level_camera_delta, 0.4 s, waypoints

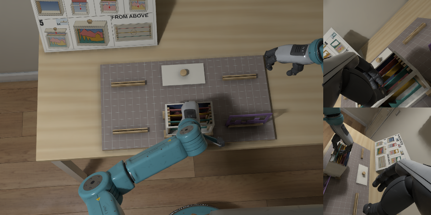R 340 1104 465, 0 100 0, -92 0 39, 40, tips 15 20 125, 21 75 126, 4 75 126. L 94 1289 367, 0 100 3, 5 3 -100, 6, tips 16 -38 122, 21 -59 125, 5 -59 123. Base. Camera 1429, 0 95 30, 100 0 0

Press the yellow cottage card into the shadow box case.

R500500500500500500501t500500500i500500500m500500500 L500500499500500500527t499519504i500494501m499489503 B500500500
